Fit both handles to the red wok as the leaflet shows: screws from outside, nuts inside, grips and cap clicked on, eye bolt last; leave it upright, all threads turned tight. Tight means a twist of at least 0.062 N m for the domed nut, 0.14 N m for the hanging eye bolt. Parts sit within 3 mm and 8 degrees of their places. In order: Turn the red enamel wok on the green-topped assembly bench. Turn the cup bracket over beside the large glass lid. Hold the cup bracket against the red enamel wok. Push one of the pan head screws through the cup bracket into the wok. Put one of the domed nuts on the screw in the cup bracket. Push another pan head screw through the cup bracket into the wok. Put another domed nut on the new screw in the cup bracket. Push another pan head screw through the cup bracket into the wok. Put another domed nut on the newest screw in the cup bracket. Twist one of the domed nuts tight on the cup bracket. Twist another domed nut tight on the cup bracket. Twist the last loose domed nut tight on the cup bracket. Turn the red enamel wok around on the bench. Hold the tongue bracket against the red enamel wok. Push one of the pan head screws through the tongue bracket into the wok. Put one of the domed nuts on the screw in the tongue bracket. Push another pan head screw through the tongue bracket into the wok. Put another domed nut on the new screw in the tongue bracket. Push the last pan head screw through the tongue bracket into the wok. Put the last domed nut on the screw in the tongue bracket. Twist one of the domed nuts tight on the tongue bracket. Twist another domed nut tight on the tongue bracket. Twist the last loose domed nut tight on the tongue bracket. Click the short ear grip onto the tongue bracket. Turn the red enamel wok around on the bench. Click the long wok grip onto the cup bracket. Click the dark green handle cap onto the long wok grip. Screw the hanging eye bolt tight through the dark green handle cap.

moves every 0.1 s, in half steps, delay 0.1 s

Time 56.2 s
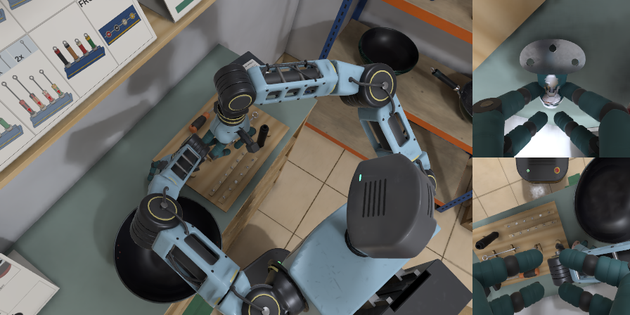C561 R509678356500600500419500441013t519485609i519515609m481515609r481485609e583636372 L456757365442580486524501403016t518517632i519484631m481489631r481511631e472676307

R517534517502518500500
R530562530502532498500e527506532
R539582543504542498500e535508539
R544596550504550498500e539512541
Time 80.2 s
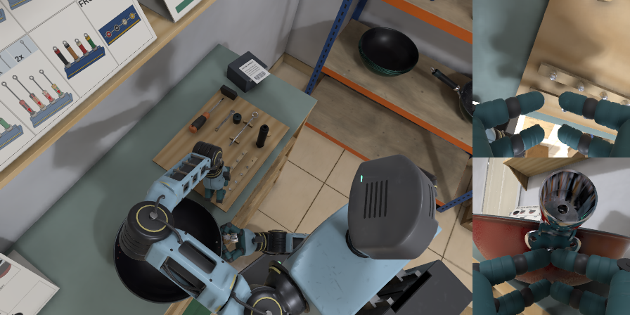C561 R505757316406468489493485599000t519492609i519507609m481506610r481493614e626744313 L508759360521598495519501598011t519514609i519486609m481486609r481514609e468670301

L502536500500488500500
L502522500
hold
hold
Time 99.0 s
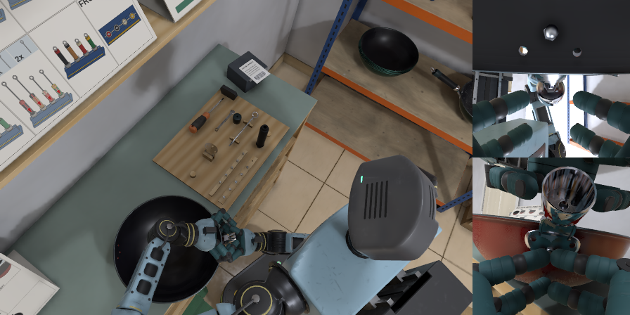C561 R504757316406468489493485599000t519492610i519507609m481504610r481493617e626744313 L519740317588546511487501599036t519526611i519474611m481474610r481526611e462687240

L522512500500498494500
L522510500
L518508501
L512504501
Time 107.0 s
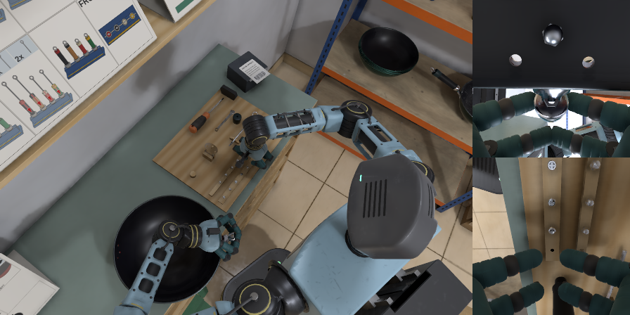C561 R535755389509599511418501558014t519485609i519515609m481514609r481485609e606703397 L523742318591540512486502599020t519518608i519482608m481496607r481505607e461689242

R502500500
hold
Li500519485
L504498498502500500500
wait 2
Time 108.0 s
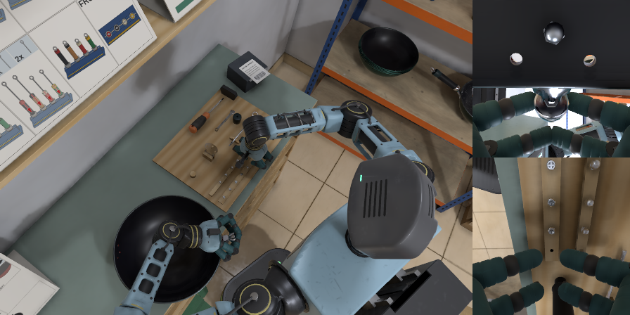C561 R535755389508599512418500558014t519485609i519515609m481514609r481485609e606703397 L523741318591539513486501599020t519518608i519482608m481496607r481505607e462689241

L504498498502502500500
hold
hold
hold
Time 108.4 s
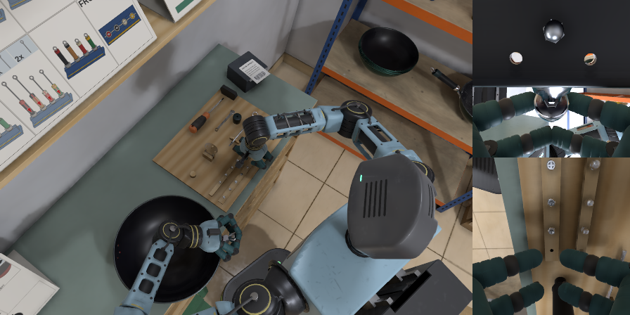C561 R535755389508599512418500558014t519485609i519515609m481514609r481485609e606703397 L523741318591539512486500599020t519518608i519482608m481496607r481505607e462689241

hold
R502508498
R502518498
R502536498
R502546500
R502548500
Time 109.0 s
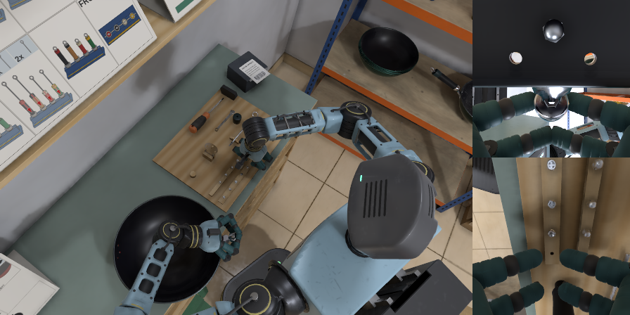C561 R535758389508599512419500558014t519485609i519515609m481514609r481485609e606704396 L523741317591539512487500599020t519518608i519482608m481496607r481505607e462689241

R502544498498500502500
R502532498
R502520498
hold
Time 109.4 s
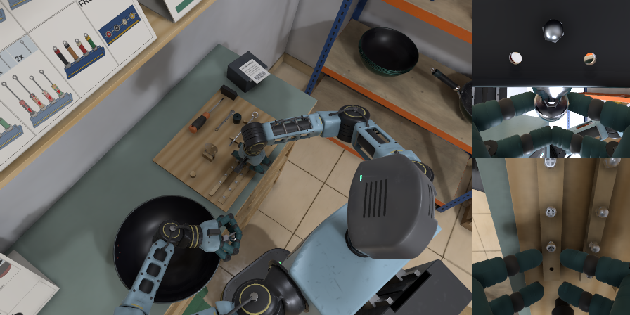C561 R535765389508599511419500558014t519485609i519515609m481514609r481485609e606707395 L523741318591539512487500599020t519518608i519482608m481496607r481505607e462689241

R502504500
hold
hold
hold
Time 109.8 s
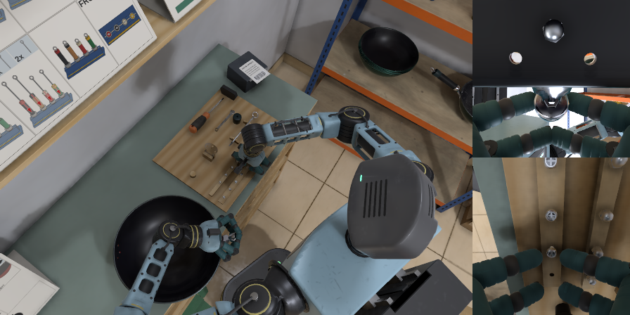C561 R535766389508599511419500558014t519485609i519515609m481514609r481485609e607708395 L523741317591539512487500599020t519518608i519482608m481496607r481505607e462689241

R502498500
hold
R502496500
hold
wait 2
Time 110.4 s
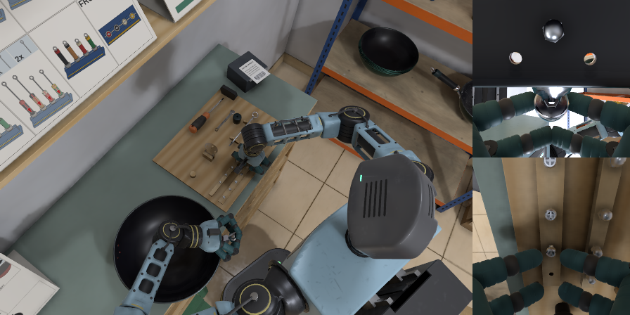C561 R535766389508599511419500558014t519485609i519515609m481514609r481485609e607707395 L523741317591539512487500599020t519518608i519482608m481496607r481505607e462689241

Rt500505500i500495500m500495500r500505500
hold
Rt500505500i500495500m500495500r500505500 Lt500489494i500519484
Rt500505500i500495500m500495500r500505500
Rt500505500i500495500m500495500r500505500
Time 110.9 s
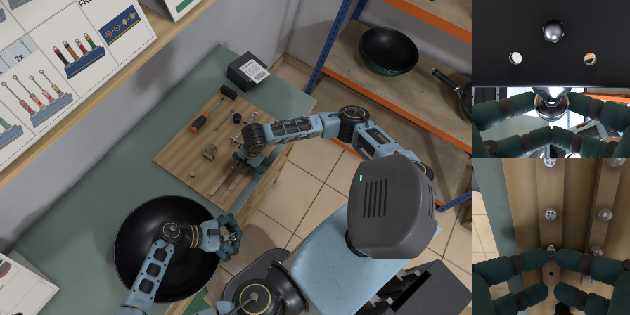C561 R535766389508599511419500558004t519490609i519510609m481510609r481490609e607707395 L523741318591539512487500599020t519518608i519482608m481496607r481505607e462689241

Rt500505500i500495500m500495500r500505500
Rt500501499i500499499m500500499r500501499
R502502500t500502498i500497497m500498498r500502497
Rt500502496i500495495m500497496r500504495
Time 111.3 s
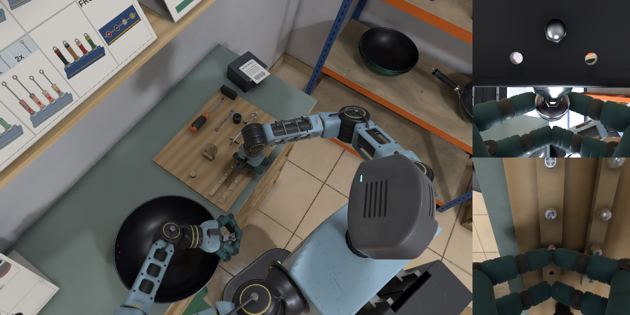C561 R535766389508599511419500558000t519493610i519508610m481507609r481493610e607707395 L523741317591539512487500599020t519519608i519482608m481496607r481505607e462689241

R502500500r500504497
R502498498t500503498i500495497m500496498
R502494498m500496498r500504498
R502492498
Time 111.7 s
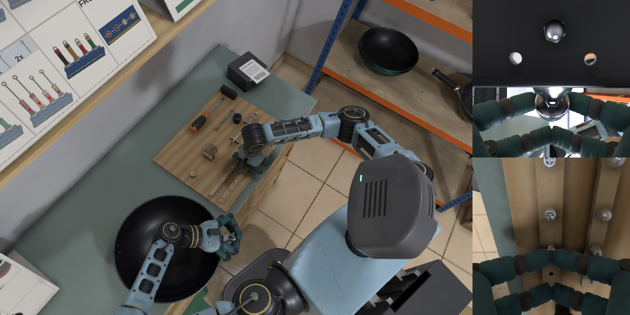C561 R535766389508599511419500558000t519493608i519508609m481506608r481494608e606707395 L523741318591539512487500599020t519519608i519482608m481496607r481505607e462689241

R502490500
R502488500
R502484500
R502480498
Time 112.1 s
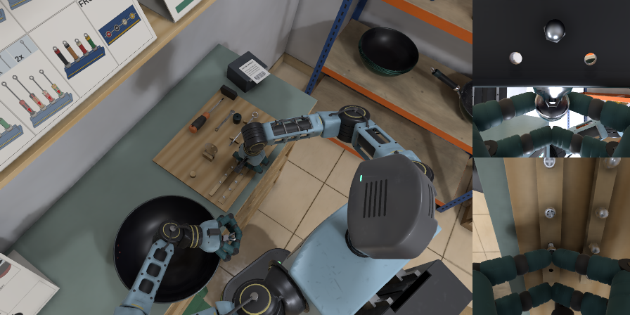C561 R535765389508599511419500558000t519493609i519508609m481506608r481494608e606707395 L523741318591539512487500599020t519519608i519482608m481496607r481505607e462689241

R502476498
R504472498
R504474500
R502478500
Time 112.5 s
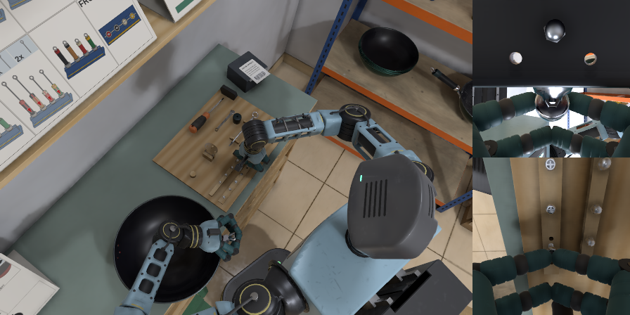C561 R535761389508599511419500558000t519493609i519508609m481506608r481494608e606706396 L523741317591539512487500599020t519519608i519482608m481496607r481505607e462689241

hold
hold
hold
hold
Ri500494496m500498501r500502501
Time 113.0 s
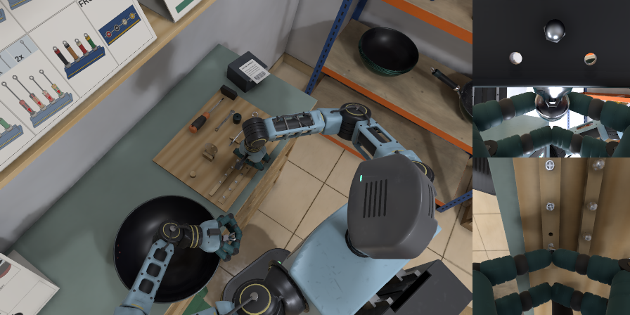C561 R535759389508599511419500558000t519493609i519508609m481506608r481494608e606705396 L523741318591539512487500599020t519519608i519482608m481496607r481505607e462689241

hold
hold
Rr500502500
Rr500502501 Lt500488493i500518486
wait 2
Rr500502500
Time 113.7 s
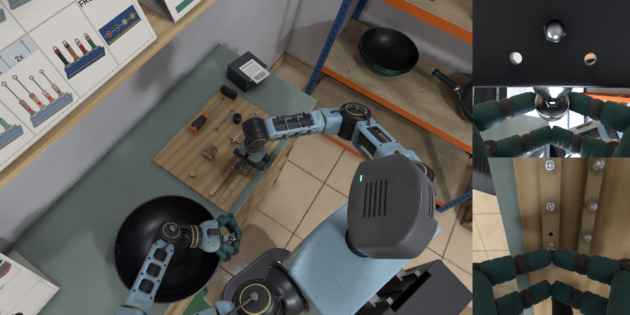C561 R535759389508599511419500558000t519493609i519508609m481506611r481493612e606705396 L523741318591539512487500599020t519518608i519482608m481496607r481505607e462689241

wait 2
R503496492497498508500
R501496484493496515500
R500494470484492529500
R499492460479488540500e566510505
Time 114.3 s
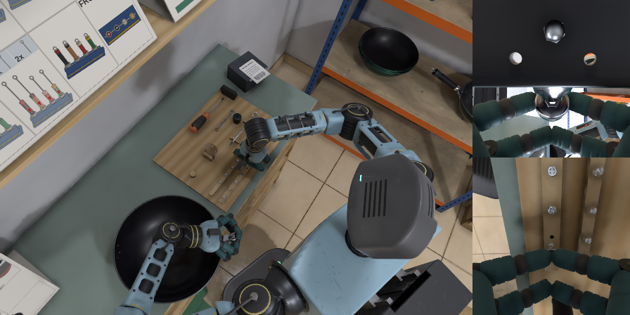C561 R535758387503600509418497557000t519493609i519508609m481506610r481493613e608705396 L523741318591539512487500599020t519518608i519482608m481496607r481505607e462689241

R498490454474488546500
R498490452472488550500
R498490450470488552500
R498492450470490552500
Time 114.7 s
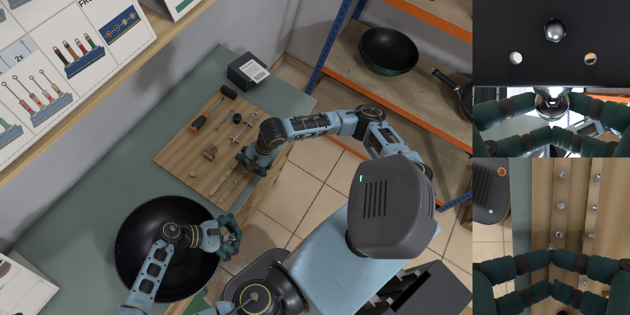C561 R533757380479598494416485553000t519493609i519508609m481506610r481493613e619707397 L523741317591539512487500599020t519518608i519482608m481496607r481505607e462689241

R498492450470490552500
R496492450470492552500
R496492450468494552500
R496494450468496552500
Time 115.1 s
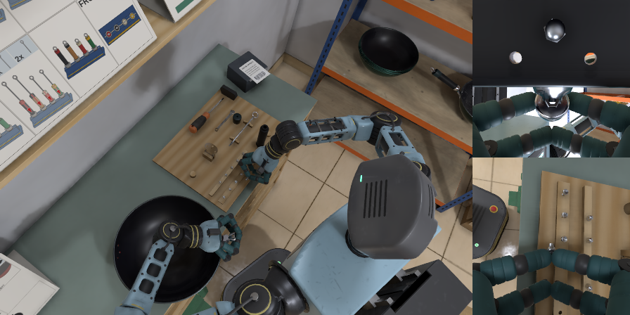C561 R532756372456588479419472552000t519493609i519508609m481506610r481493613e632711394 L523741318591539512487500599020t519518608i519482608m481496607r481505607e462689241

R496494450468498552500
R496494450468500554500
R496494450468502552500
R496494448466504551500
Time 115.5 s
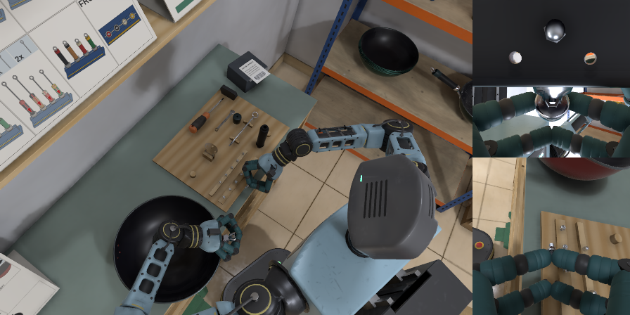C561 R531754363433564463429459557000t519493609i519508609m481506610r481493613e643713389 L523741318591539512487500599020t519518608i519482608m481496607r481505607e462689241

R494494449466508551500
R494496449466510551500
R494498449466512549500
R494498447466514549500
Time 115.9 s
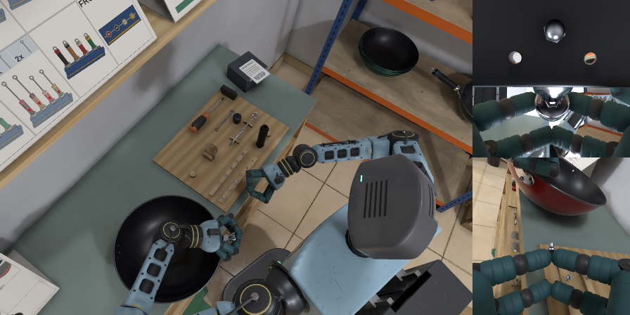C561 R529752354418536456443453568000t519493609i519508609m481506610r481493613e649718383 L523741318591539512487500599020t519518608i519482608m481496607r481505607e462689241

R492498447466516547500
R492496447466520547500
R492496447466522547500
R492496445466524545500
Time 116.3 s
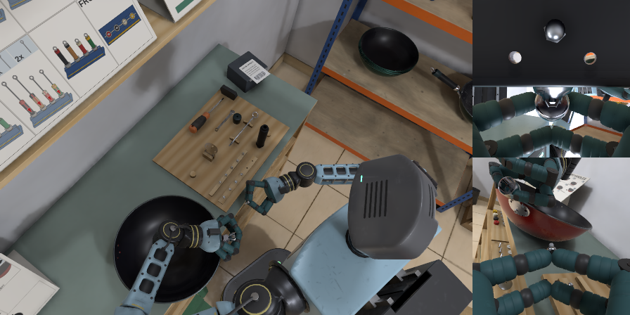C561 R528751347410509458458454579000t519493609i519508609m481506610r481493613e652731365 L523741318591539512487500599020t519518608i519482608m481496607r481505607e462689241

R492498447468526544500
R490500447469526540500
R482506448475522532500
R472512450484514523500e451516412
